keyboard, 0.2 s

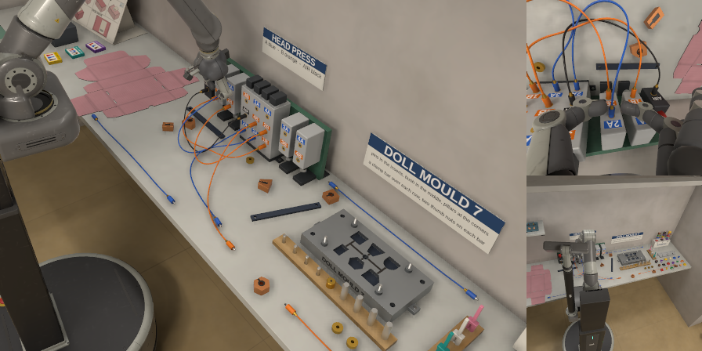R -101 927 1473, 9 95 28, -62 -17 76, 19, tips 0 -23 158, 30 125 157, 0 20 160, -30 123 158. Base. Camera 1107, 4 66 75, 100 -6 0

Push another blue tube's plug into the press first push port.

> a25 r10 s14 q1
